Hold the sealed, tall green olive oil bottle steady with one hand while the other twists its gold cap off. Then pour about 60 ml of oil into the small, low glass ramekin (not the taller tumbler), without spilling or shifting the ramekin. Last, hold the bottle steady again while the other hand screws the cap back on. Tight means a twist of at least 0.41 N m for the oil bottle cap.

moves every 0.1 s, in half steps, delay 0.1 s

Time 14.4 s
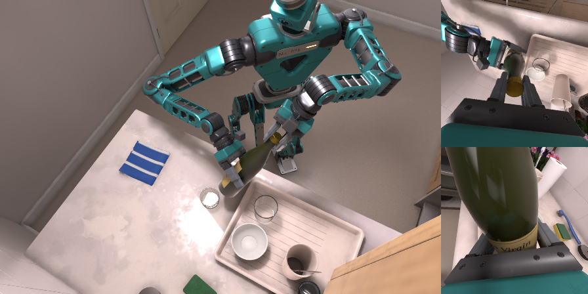C562 R508757353551546427448449432075e426749441 L525720368449583477578533447031e609707415

R497496499498504501500 L500498500541436519500
L500500500550420523500
L498500501554414525500
L501500502551416525500
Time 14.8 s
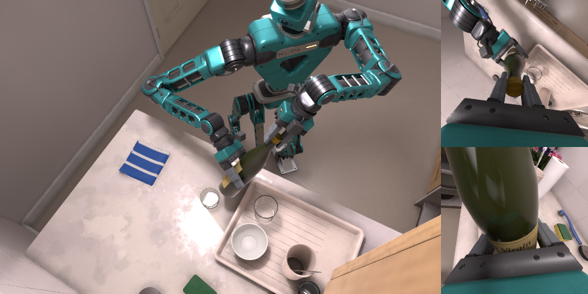C562 R508758353551547428449449431075e426748441 L525720368449583477586551494031e609707415

R501496502 L501500502550418523500
L501500502553416524500
L500500500553416524500
L500500500550418523500
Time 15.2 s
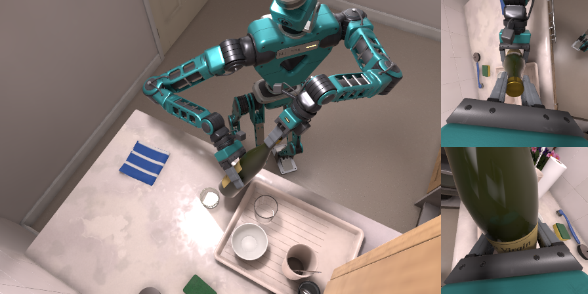C562 R508758353550546427448448432075e426749441 L525720369449583477556552564031e610706415

L501500502550418523500
L501500502552416522500
L500500500553416524500
L498502501553416524500
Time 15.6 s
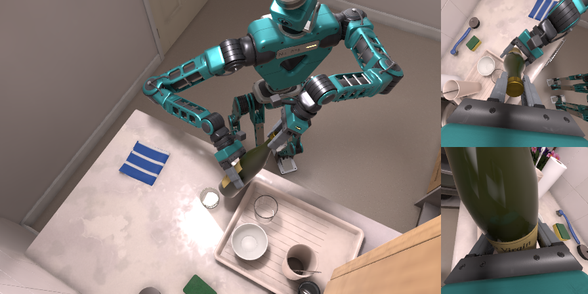C562 R508758353550546427448448432075e426749441 L525720368449583477496525597031e610705415

L501502502552416522500
L499502503552418522500
L499502503550418523500
L499502503552418522500
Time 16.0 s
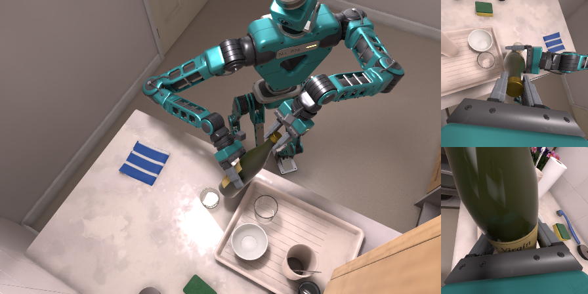C562 R508758353550546427448448432075e426749441 L525720368449583477438483576031e611704416

L498502501553418524500
L498502501553418524500
L499502503552416522500
L499502503552416522500e500502500
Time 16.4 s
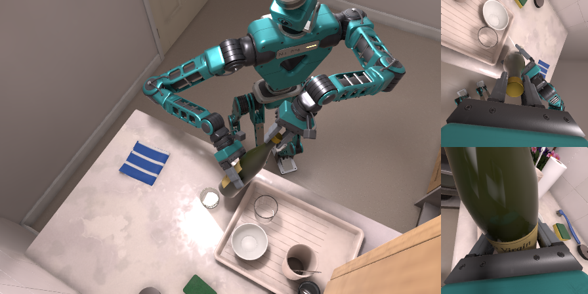C562 R508758353550546427448448432075e426749441 L525720368449583477414450513031e611703416

L498502504553418524500
L497504502553418524500
L497504502552418522500
L497502502550420523500
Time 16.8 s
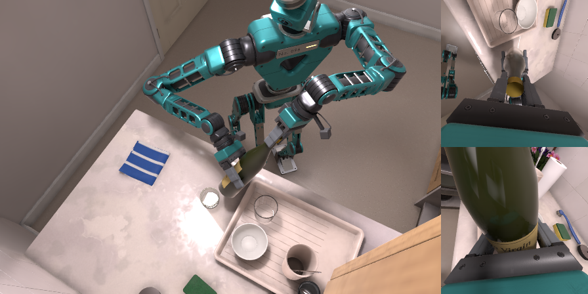C562 R508758353551546427448448432075e426749441 L525720368449583477439446442031e611703416

L497502502543432520500
L499502503533448515500
L503496505519472507500
L509486506507492503500
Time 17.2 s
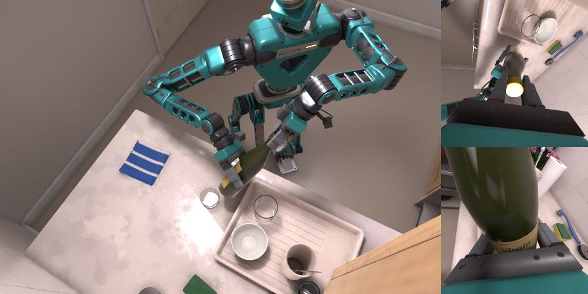C562 R508758353551546427448448432075e426749441 L525720368449583477486465407031e612701416

L517470508
L522462512
L521464511
L517474508
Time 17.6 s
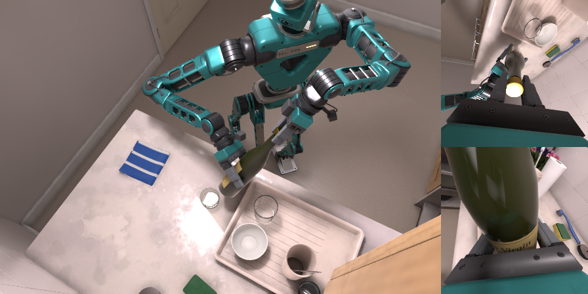C562 R508757353550546427448449432075e426749441 L528714370449583477489468406031e614699417

L509486504
hold
hold
hold
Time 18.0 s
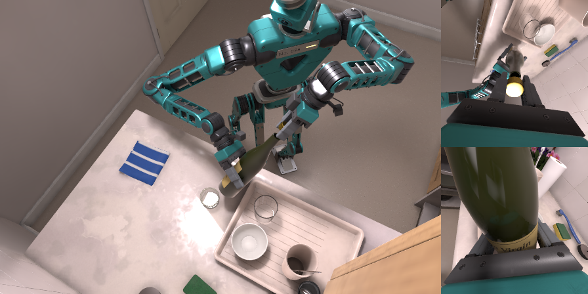C562 R508757353550546427448449432075e426749441 L530711371449583477489467406031e615697418

R473506495499502506500
R445514487496504512500
R422518481493504516500
R410516476491506520500
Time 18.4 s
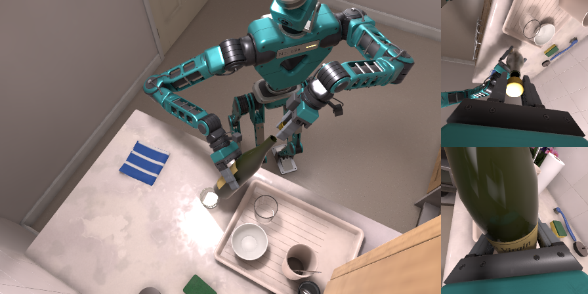C562 R502759352547547426449445433075e426750444 L530711371449583477489468406031e615697418

R401514475491508522500e500504533 L501498502
R399510474490510525500e498498527
R398508472489510528500e498500523
R398506472489510531500e498500520
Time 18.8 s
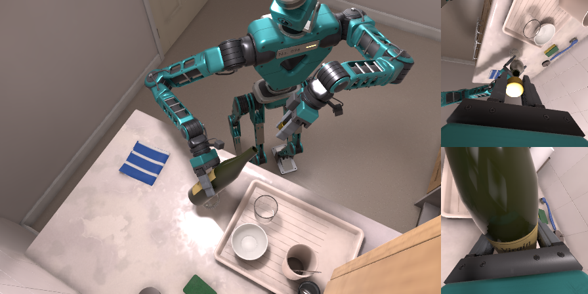C562 R481763346535548420456433440075e426752453 L530711371449583477489468406031e615697418

R397508475489512531500e501500516
R397508475488512529500e500498514
R399510474488510529500e499498510
R399512474488510529500e499498506
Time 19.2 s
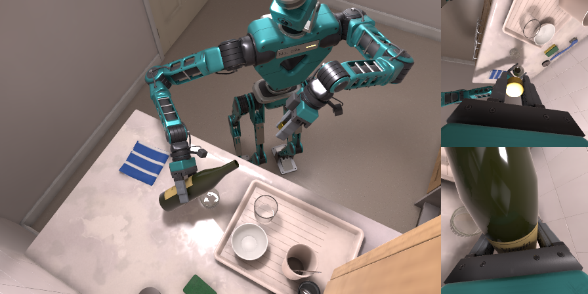C562 R458766340518547413469419450075e426752457 L530711371449583477489467406031e615697418

R400518476489510528500e499498503
R403524478490510525500e499498498
R417532481491508522500
R431538484493506519500
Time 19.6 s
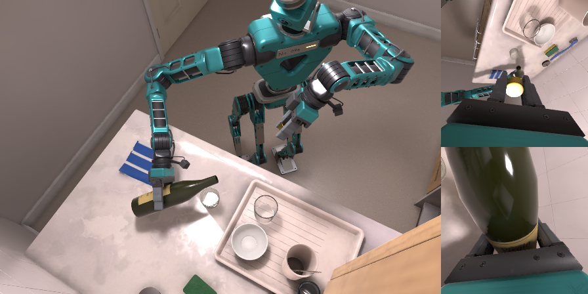C562 R435771334502541409483410459075e426751457 L530711371449583477489467406031e615697418

R452536488494504513500
R471530492496504509500
R489516497
hold
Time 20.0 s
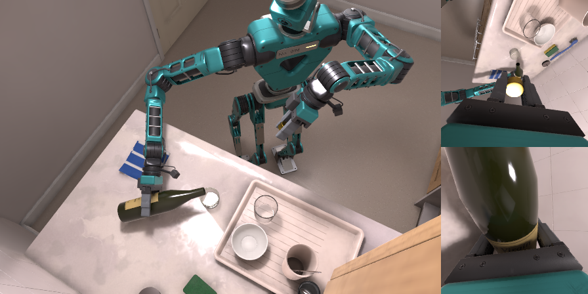C562 R424779331494537407492407463075e426753456 L530711371449583477489468406031e615697418

hold
hold
hold
hold
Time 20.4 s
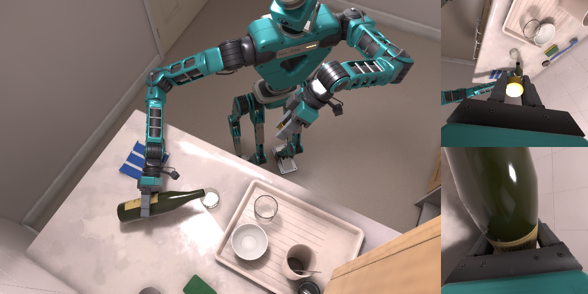C562 R423780331494537407492407463075e427754456 L530711371449583477489468406031e615697418

R503494501
hold
hold
hold
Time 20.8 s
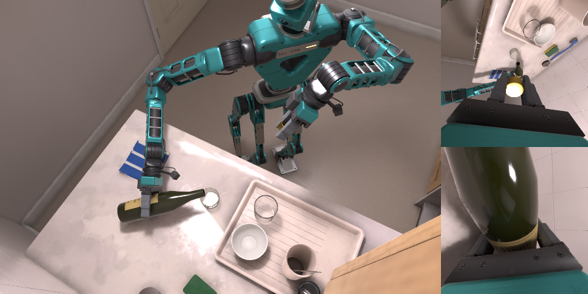C562 R424780331494537407492407463075e427754456 L530711371449583477489468406031e615697418

hold
R501496502498500508500
R499496503496500517500
R499494503496500517500
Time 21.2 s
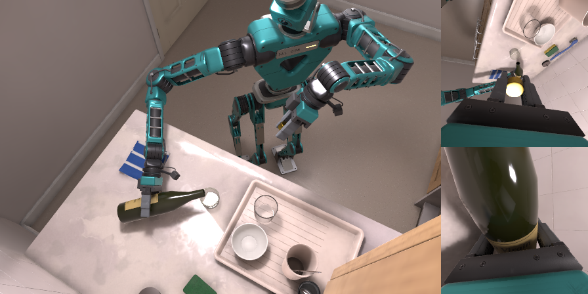C562 R424780331493537407495407464075e427755456 L530711371449583477489468406031e615697418

R501492502497500514500
R501490502497500511500
R501490502498500508500
hold
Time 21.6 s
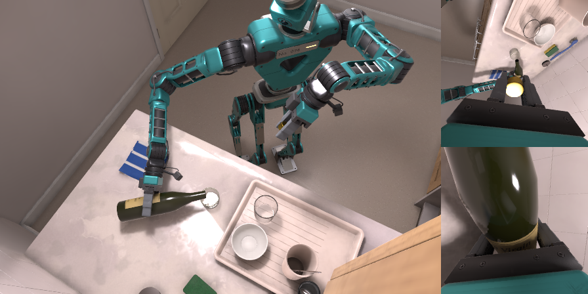C562 R423779331489533406505406466075e429759456 L530711371449583477489468406031e615697418

R501494502501500502500
hold
hold
hold
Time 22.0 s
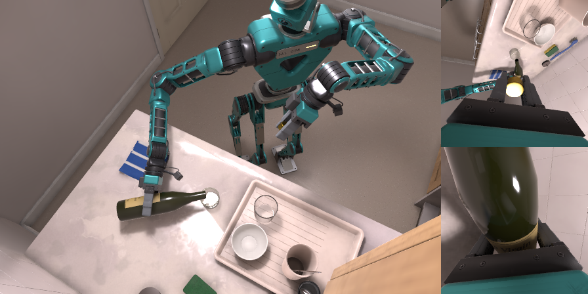C562 R423778331488533406507406466075e429759457 L530711371449583477489468406031e615697418

R501494502498500501500
R501492502
R503490501499500503500
hold
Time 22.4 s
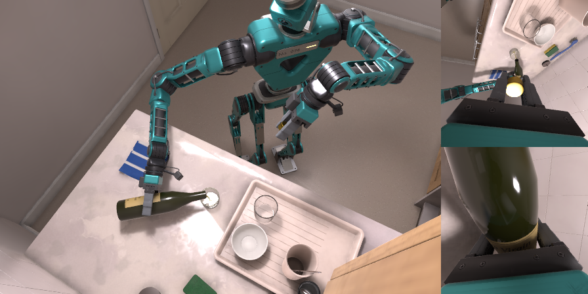C562 R423778331488532406508406467075e429759457 L530711371449583477489468406031e615697418

R500494500
hold
hold
hold
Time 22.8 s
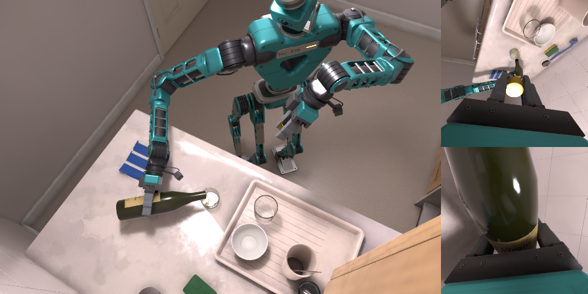C562 R423777331487532406509406467075e429759457 L530711371449583477489468406031e615697418

hold
R501496502500500500500
R501494502
R501492502499500503500
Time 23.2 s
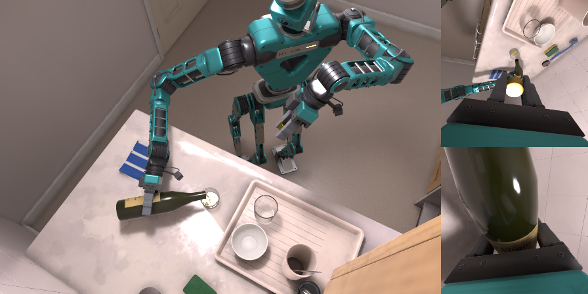C562 R423777331487532406509406466075e429759457 L530711371449583477489468406031e615697418

R503492501
hold
R501494502
hold
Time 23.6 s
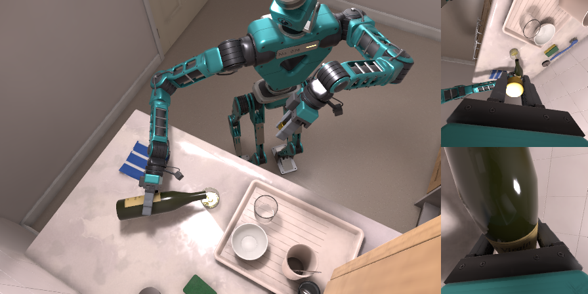C562 R423777331487532406511406467075e429760457 L530711371449583477489468406031e615697418

hold
hold
hold
hold
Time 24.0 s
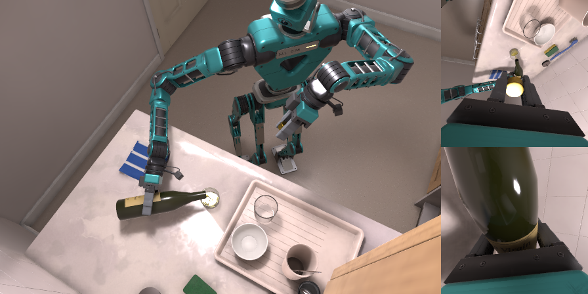C562 R423777331487532406511406467075e429759457 L530711371449583477489468406031e615697418

R501494502498500501500
hold
R501494502501500502500
hold
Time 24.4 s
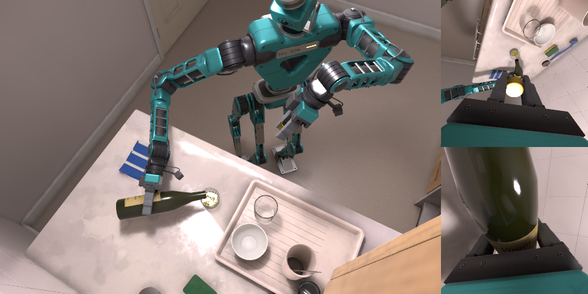C562 R423776331487531406511406467075e430760457 L530711371449583477489468406031e615697418

R502494499
hold
R501496502
hold
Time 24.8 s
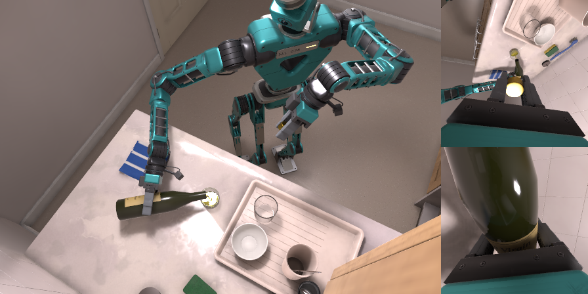C562 R424776331487532406512406467075e429759456 L530711371449583477489468406031e615697418

hold
hold
hold
R501494502498500501500
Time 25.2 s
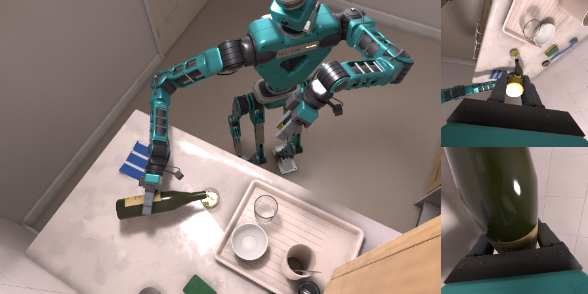C562 R424776331486532406512406467075e429759457 L530711371449583477489468406031e615697418

hold
hold
R500494500
R500492500501500502500
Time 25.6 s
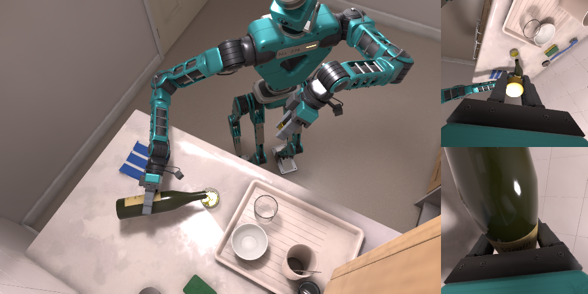C562 R423776331486531406513406467075e430760457 L530711371449583477489468406031e615697418

R501494502
hold
hold
hold
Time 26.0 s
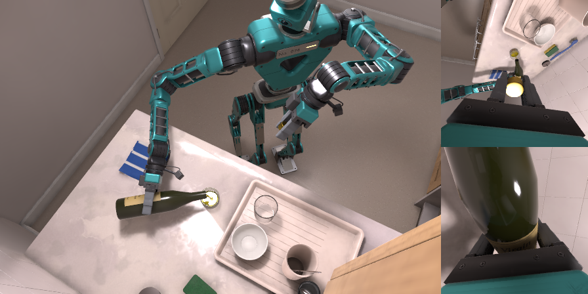C562 R423775331486531406514407467075e429760457 L530711371449583477489468406031e615697418

hold
R500514500500500488500
R500528500503500479500
R501522502505500478500
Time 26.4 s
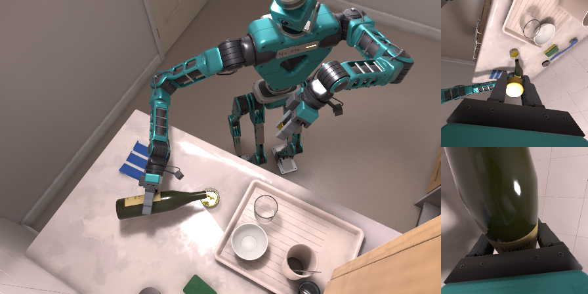C562 R424777331487532406510406467075e429760457 L530711371449583477489467406031e615697418

R504506502504500481500
R501498502502500485500
R501496502501500490500
R501498502501500494500
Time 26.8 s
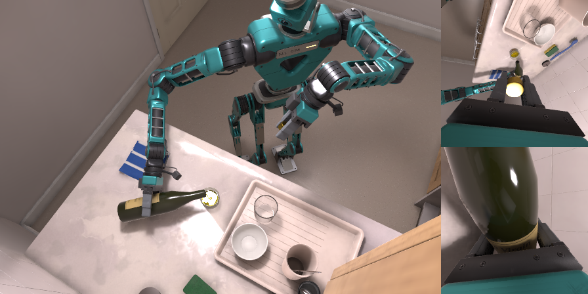C562 R424780331492536407496407464075e428756456 L530711371449583477489467406031e615697418

hold
hold
hold
hold
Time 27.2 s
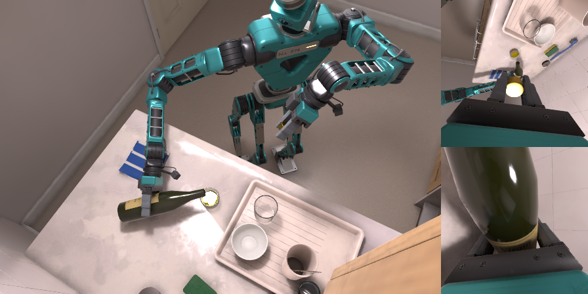C562 R424780331493537407494407464075e427755456 L530711371449583477489468406031e615697418

hold
hold
hold
hold
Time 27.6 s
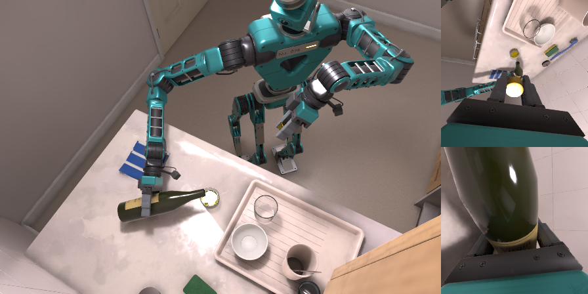C562 R424780331493537407494407464075e427755456 L530711371449583477489468406031e615697418

hold
hold
hold
hold
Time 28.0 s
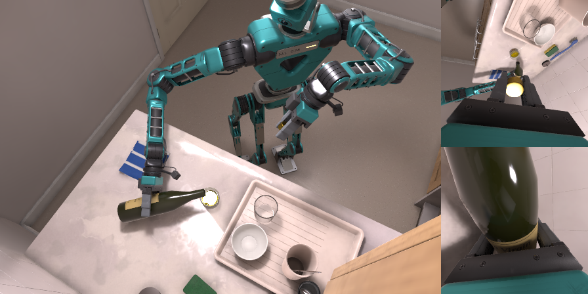C562 R424780331493537407494407464075e427755456 L530711371449583477489468406031e615697418

hold
hold
R508470502502498496500e490476499
R518444505504496491500e484462501
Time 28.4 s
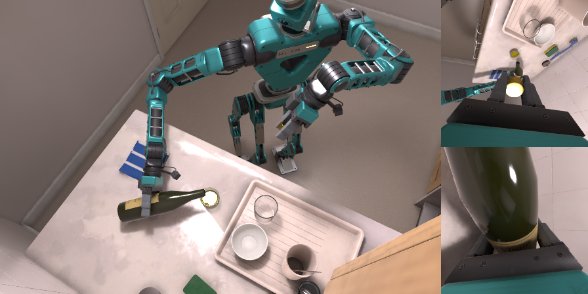C562 R424780331493537407494407464075e427755456 L530711371449583477489468406031e615697418

R534426509504496488500e485462502
R548424512507496484500
R563422514507492481500
R574430517508492479500
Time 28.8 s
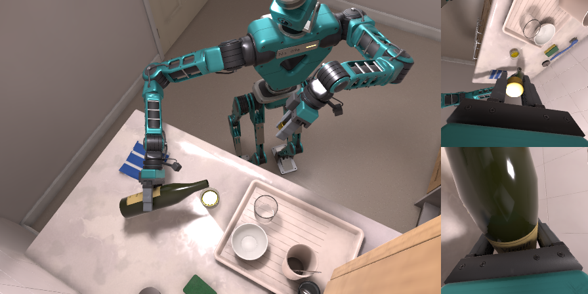C562 R430766333499541409486410460075e424748457 L530711371449583477489468406031e615697418

R584440521508492476500
R589450522510490475500
R595464523509490473500
R599478525509492473500e499492487
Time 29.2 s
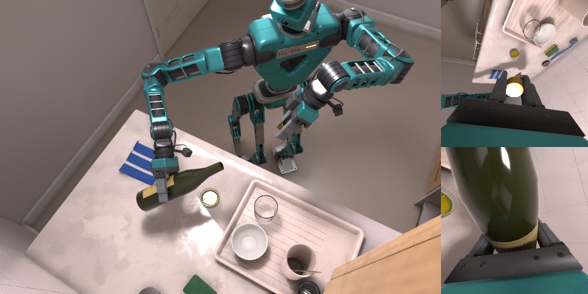C562 R448754337513546412473417452075e424746455 L530711371449583477489468406031e615697418

R601490526510492475500e497490488
R601502526510490475500e499492487
R600510527509490473500e500494486
R600516527510490475500
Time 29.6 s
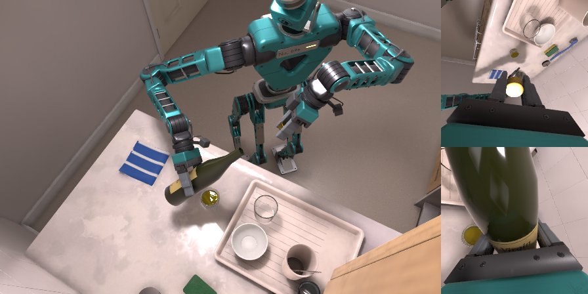C562 R470752343528549417460428444075e424745452 L530711371449583477489467406031e615697418

R597522526509492478500
R595522528508492479500
R590518526506494480500
R581510524507494484500
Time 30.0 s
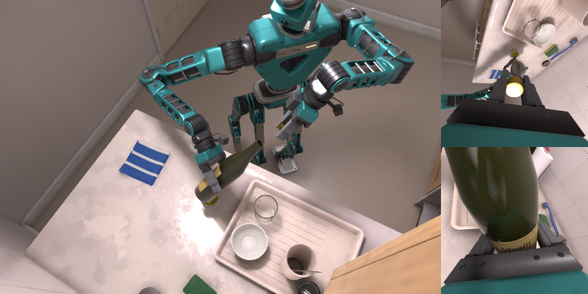C562 R492757348543548423452440436075e423743448 L530711371449583477489468406031e615697418

R567498520504496488500e501472464
R550490516502498492500
R527490509
R507494503500498500500
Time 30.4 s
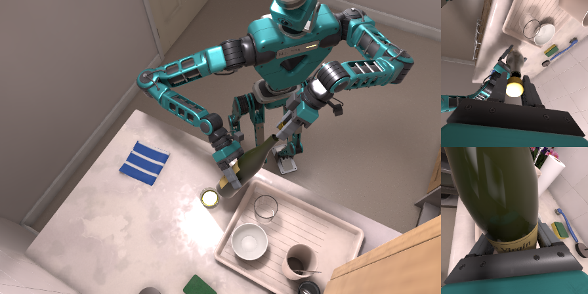C562 R507758353550546426448448432075e423738440 L530711371449583477489468406031e615697418

hold
R498496501500500500500
hold
L500502500500500504500
